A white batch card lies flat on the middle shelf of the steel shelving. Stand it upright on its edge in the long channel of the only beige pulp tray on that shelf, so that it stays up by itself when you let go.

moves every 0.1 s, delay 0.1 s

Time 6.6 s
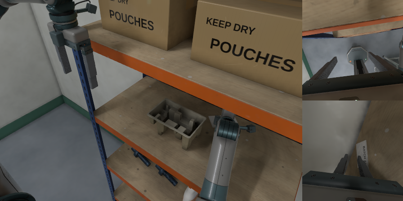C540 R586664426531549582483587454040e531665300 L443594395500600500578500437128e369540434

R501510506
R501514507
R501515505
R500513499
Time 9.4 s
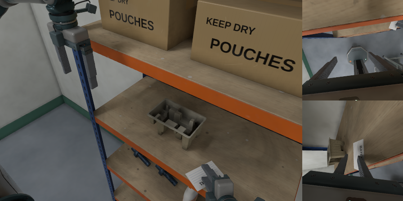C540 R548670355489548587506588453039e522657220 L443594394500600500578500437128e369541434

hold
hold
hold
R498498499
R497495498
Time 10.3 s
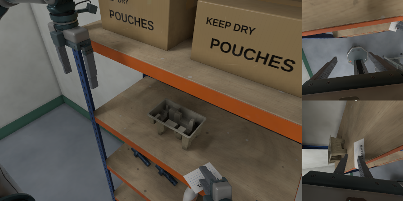C540 R546668352492546588505589454040e518658215 L444594395500600500578500437128e369541434

R482497471512517498500e435544473
R484499472513518497500
R487502476514518497500
R489504480514518497500
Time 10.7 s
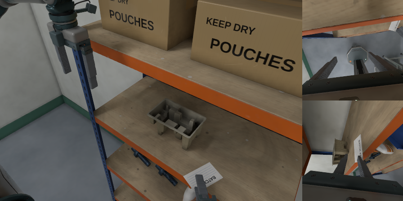C540 R540667343512533594500594467040e493674207 L443593394500600500578500437128e369541434

R491508484513517497500
R493510487513518497500
R496513492513518497500
R499515497513518497500e425543536
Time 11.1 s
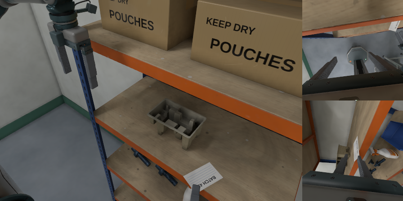C540 R538670337533517593498599483040e466689210 L443593394500600500578500437128e370541434

R505516507512516497500e438540547
R510514516511514497500
R513509521507510498500
R512505519504506499500
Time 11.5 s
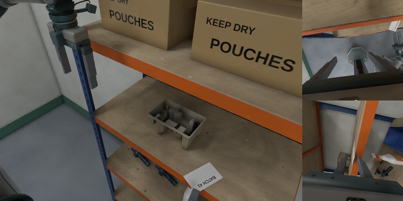C540 R540676340551502586500600498040e448702227 L443593395500600500578500437128e370541434

R508501512
R503500505
hold
hold
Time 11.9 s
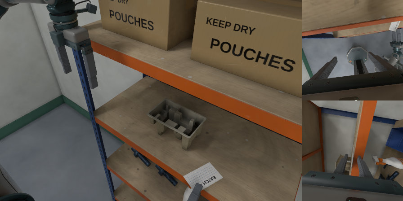C540 R543677344554500584500600500040e448704232 L443594395500600500578500437128e370541434

hold
hold
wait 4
R499500499500500500461
hold
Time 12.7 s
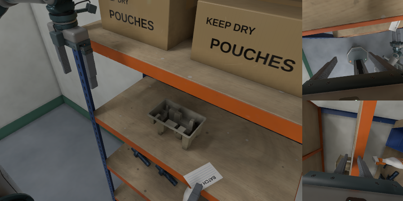C540 R543677344554500584500600500036e448704232 L443594395500600500578500437128e370541434

hold
R499499500
R499496500
R499492501500500499500
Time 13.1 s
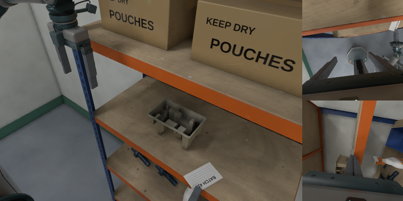C540 R543677344554500584500600500001e448704232 L443594395500600500578500437128e370541434

R499484503501498496500
R498475507501494491500e528493487
R497466512501490485500e549483473
R496461516501487480500e570469462
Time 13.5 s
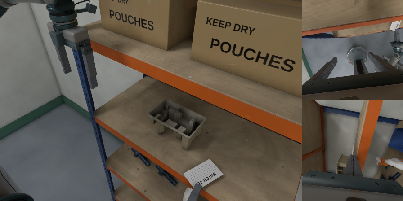C540 R543669346549495587509600501002e456702229 L443594395500600500578500437128e370541434

R495462518501486478500e581457458
R495468516500487480500
R495474515500489483500
R496477514500490485500
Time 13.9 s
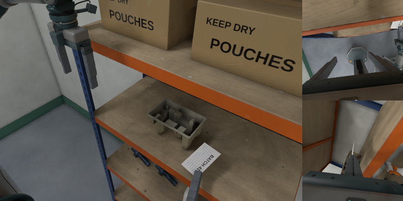C540 R542659352534485593530595504002e484686215 L444594394500600500578500437128e370541434

R495477515500489484500e587420479
R495477516500488483500e584417491
R494476518500487482500e575423503
R493476520500486481500
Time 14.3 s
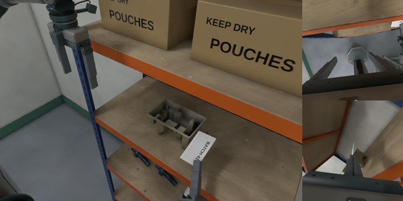C540 R541650358515480597550586511002e512660210 L444594394500600500578500437128e370541434

R492475521500485479500e556438521
R492476521500485478500e545450524
R492478520499486479500e535463526
R493480520499486479500e528474526
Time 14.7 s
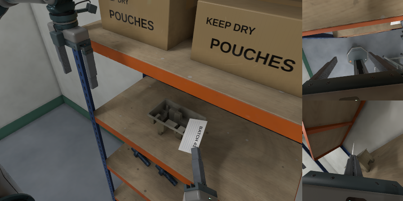C540 R539643365495478597565573520002e529641218 L443594395500600500578500437128e369541434

R493482521499486479500e524482528
R493484522499486479500e521489530
R492485523499485478500e520494534
R492485525498484476500e519499538
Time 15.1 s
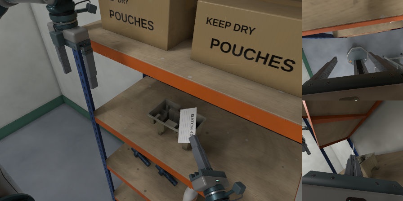C540 R537636374471484594578552534002e537637228 L443594394500600500578500437128e369541434

R492487527498483475500
R493489528497483474500
R493491528498483474500
R493492528498483473500
